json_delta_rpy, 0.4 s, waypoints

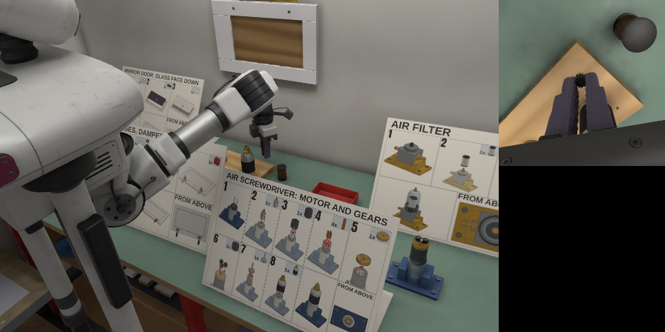R 847 113 896, 0 0 -100, -49 -87 0, 9. Base. Camera -69 -676 1638, 61 58 -55, 65 -76 -9

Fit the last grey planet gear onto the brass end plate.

{"arm": {"position": {"x": -24.5, "y": -77.2, "z": 45.3}, "rotation": {"roll": 0.1, "pitch": 0.3, "yaw": 5.7}, "grip": 0.00}, "base": {"forward": -0.1, "left": 0.0, "turn_left": 0.0}}
